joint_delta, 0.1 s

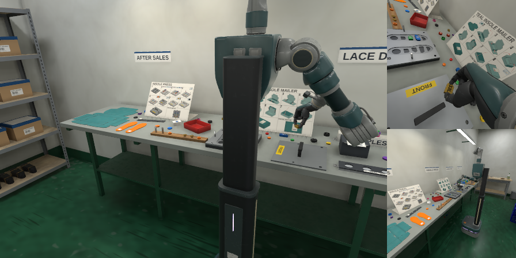R joints 9 37 -14 108 64 -74 -16, 453 -146 147, -17 19 -97, 74 68 0, 13, tips 15 28 124, 15 65 125, 7 45 63, -10 42 56, -22 42 51. Torso joints 884. Base. Camera -860 -246 603, 81 46 -35, 48 -88 -4

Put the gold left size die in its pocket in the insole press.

R534459424521486472492487t502516495i502483495m500500500r500500501l501499501 B500500500
